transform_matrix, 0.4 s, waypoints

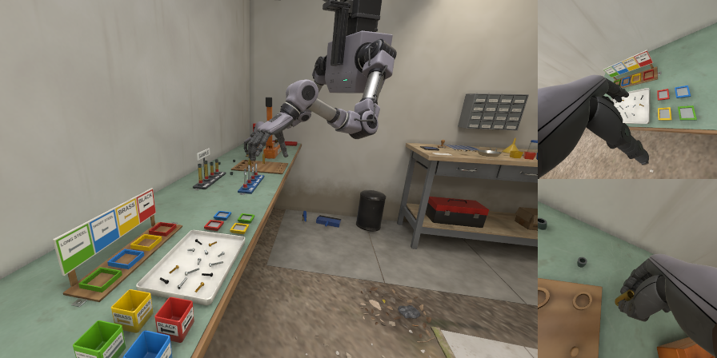R 388 -663 54, 0 0 -100, 55 -84 0, 10, tips 15 34 123, 22 59 125, 5 59 125, -11 40 61, -27 38 55. L 592 425 283, 0 0 -100, -100 0 0, 96, tips 15 12 123, 26 -105 124, 5 -106 125, -16 -106 122, -40 -102 103. Base. Camera 854 1198 464, -31 -90 -31, -95 32 2
right matrix: 0.838 0.545 0.003 0.388 0.545 -0.838 -0.002 -0.663 0.002 0.003 -1.000 0.054; gripper: 0.010; thumb: 0.015 0.034 0.123; index: 0.022 0.059 0.125; middle: 0.005 0.059 0.125; ring: -0.011 0.040 0.061; little: -0.027 0.038 0.055
left matrix: 0.000 -1.000 0.000 0.592 -1.000 0.000 -0.001 0.425 0.001 0.000 -1.000 0.283; gripper: 0.096; thumb: 0.015 0.012 0.123; index: 0.026 -0.105 0.124; middle: 0.005 -0.106 0.125; ring: -0.016 -0.106 0.122; little: -0.040 -0.102 0.103
base: 0.000 0.000 0.000

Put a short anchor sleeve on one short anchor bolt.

right matrix: 0.638 0.770 0.004 0.399 0.770 -0.638 0.004 -0.583 0.006 0.001 -1.000 0.095; gripper: 0.000; thumb: 0.017 0.047 0.119; index: 0.021 0.051 0.122; middle: 0.005 0.051 0.121; ring: -0.011 0.041 0.057; little: -0.027 0.039 0.052
left matrix: 0.000 -1.000 0.000 0.593 -1.000 0.000 0.000 0.425 0.000 0.000 -1.000 0.283
